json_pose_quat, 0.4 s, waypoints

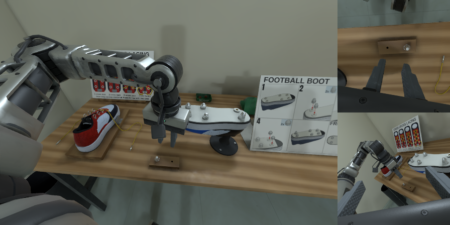R 299 -191 340, 28 95 -16, 88 -32 -37, 110. L 325 133 135, 1 0 -100, -4 100 0, 30. Base. Camera 119 35 428, 72 32 -62, 41 -91 0
{"right": {"position": [0.299, -0.191, 0.340], "rotation": [0.480, -0.684, -0.333, -0.437], "gripper": 0.110}, "left": {"position": [0.325, 0.133, 0.135], "rotation": [0.004, -0.022, 1.000, 0.000], "gripper": 0.030}, "base": [0.000, 0.000, 0.000]}

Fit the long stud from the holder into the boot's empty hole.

{"left": {"position": [0.314, 0.166, 0.067], "rotation": [0.002, -0.167, 0.986, -0.002]}}
